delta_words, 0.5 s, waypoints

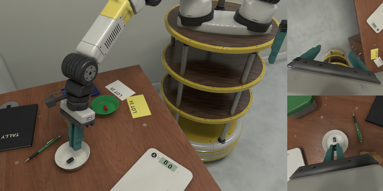R -219 624 466, -17 95 -26, -75 4 66, 12. L 420 362 554, 0 100 0, -98 0 20, 110. Camera 686, 0 66 75, 100 0 0

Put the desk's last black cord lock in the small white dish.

R right 3 up 1 near 1 close 12 L right 0 tipaway 0
